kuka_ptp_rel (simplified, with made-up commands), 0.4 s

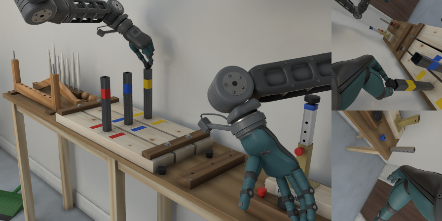R joints 0 44 -121 121 13 -104 154, -235 -246 197, -76 -11 -64, 45 -79 -41, 96, tips 15 -12 123, 21 106 124, 4 106 125, -13 107 122. L joints 29 42 -37 80 94 -72 -121, 537 227 266, 42 -25 -87, 51 86 0, 10, tips 15 -30 124, 15 -65 125, 7 -45 63, -10 -43 56. Torso joints 610. Base. Camera -816 -217 565, 91 25 -33, 27 -96 1

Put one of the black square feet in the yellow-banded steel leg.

L: PTP_REL {A1 -0.18, A2 -0.68, A3 -0.17, A4 -1.28, A5 -0.22, A6 0.33, A7 -1.06}
L: GRIP(0.0)
